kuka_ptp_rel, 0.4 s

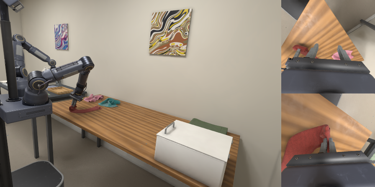R joints 15 61 31 105 -44 39 15, 401 -37 63, -19 33 -93, -47 80 38, 7. L joints 48 21 44 116 -35 41 -29, 421 263 212, 18 -18 -97, 70 71 0, 66. Torso joints 593. Base. Camera -351 -1351 550, 79 57 -23, 60 -80 8

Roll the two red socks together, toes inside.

R: PTP_REL {A1 12.30, A2 6.57, A3 8.44, A4 -5.15, A5 6.85, A6 6.81, A7 -13.35}
R: GRIP(5.3)
L: PTP_REL {A1 0.09, A2 -0.13, A3 0.12, A4 -0.04, A5 0.17, A6 0.12, A7 -0.13}
SET_torso({t1 -0.9})
